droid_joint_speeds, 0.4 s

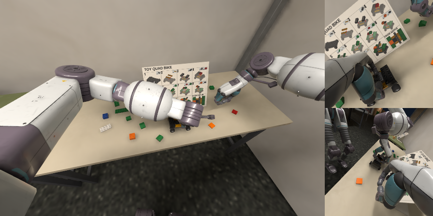R joints 116 59 -100 92 126 -70 -83, 682 -290 127, 1 0 -100, -27 96 0, 0, tips 23 48 132, 29 67 135, 9 56 80. L joints 105 23 -102 120 38 -97 114, 583 -64 46, -3 0 -100, -97 -24 3, 13, tips 24 -34 133, 26 -80 135, 9 -56 78. Torso joints 419. Base. Head 6 51. Camera 218 8 606, 63 7 -77, 11 -99 0

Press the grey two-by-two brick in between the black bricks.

[0.01, 0.00, 0.00, 0.00, 0.00, 0.00, 0.00, 1.00, 0.004, 0.025, -0.011, 0.004, -0.023, -0.014, 0.000, -0.002, -0.007, 0.02, 0.05, 0.13, -0.11, 0.40, 0.12, -0.19, 1.00, 0.000, 0.000, 0.000, 0.000, 0.000, 0.000, 0.000, 0.000, 0.000, -0.003, 0.000, 0.000, 0.000, 0.00, 0.00]
